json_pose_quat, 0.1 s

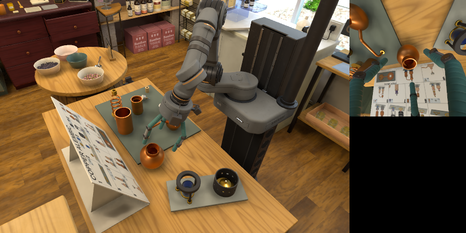R 521 41 974, 30 -17 -94, -39 88 -28, 115. Base. Camera 827 571 1641, -43 -61 -67, -83 56 1
{"arm": {"position": [0.521, 0.041, 0.974], "rotation": [0.129, -0.220, 0.960, -0.118], "gripper": 0.115}, "base": [0.000, 0.000, 0.000]}

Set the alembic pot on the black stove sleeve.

{"arm": {"position": [0.522, 0.041, 0.971], "rotation": [0.131, -0.220, 0.960, -0.117]}}
